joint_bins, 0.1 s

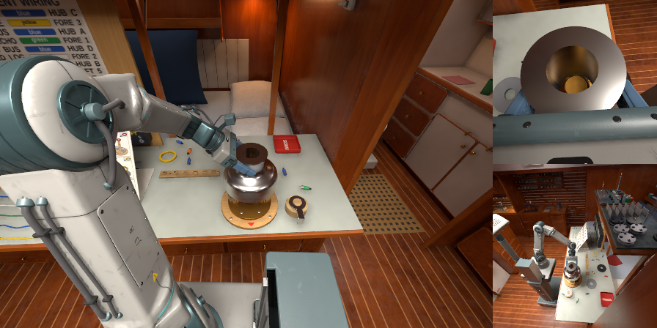R joints 46 13 -44 119 -49 59 -64, -77 -409 217, -75 -5 -65, -6 100 0, 83. Torso joints 556. Base. Head -89 43. Camera -75 66 653, 2 -73 -68, -100 -2 0

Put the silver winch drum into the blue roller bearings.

128 129 128 128 128 127 129 169 128 128 128 128 128 128
